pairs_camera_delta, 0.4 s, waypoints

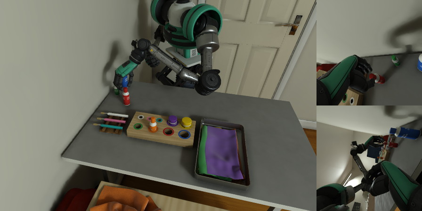R 1 -293 1130, 70 -5 -71, -54 61 -57, 18, tips 15 30 125, 21 63 125, 4 63 125, -13 63 121, -28 66 110. L -164 -99 965, 0 79 61, 92 -23 31, 24, tips 15 -29 123, 21 -67 125, 4 -69 125, -13 -69 122, -28 -71 109. Base. Camera 630, 1 -79 -61

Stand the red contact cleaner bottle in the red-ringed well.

R: position x=+0 y=+0 z=+0 thumb thumb_x=+0 thumb_y=+0 thumb_z=+0 index index_x=+0 index_y=+0 index_z=+0 middle middle_x=+0 middle_y=+0 middle_z=+0 ring ring_x=+0 ring_y=-1 ring_z=+0 little little_x=+0 little_y=-1 little_z=+0 | L: position x=-1 y=+14 z=+11 rotation rx=+0.0 ry=-0.3 rz=+0.4 grip=+4 thumb thumb_x=-1 thumb_y=+4 thumb_z=+1 index index_x=+0 index_y=-2 index_z=+0 middle middle_x=+0 middle_y=+1 middle_z=+0 ring ring_x=+0 ring_y=+0 ring_z=+0 little little_x=+0 little_y=+0 little_z=+0 | base forward=+0 left=+0 turn_left=+0.0
